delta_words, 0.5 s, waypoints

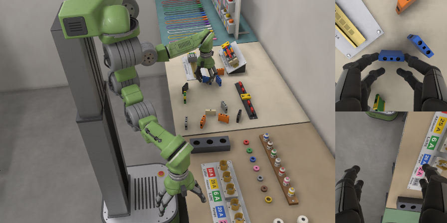R -22 915 602, 0 100 0, 95 0 30, 126, tips 18 -74 147, 18 74 147, -18 74 147, -18 -74 147. L 137 1016 1440, 0 100 0, 86 0 -52, 47, tips 19 32 147, 18 -31 148, -18 -21 146, -18 20 146. Base. Camera 1057, -5 65 76, 100 7 0

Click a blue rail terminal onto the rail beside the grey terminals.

R right 0i500500500m500500500r500500500 L up 6 tipaway 0 close 18t500448468i500566447m500554460r500446460 B500500500
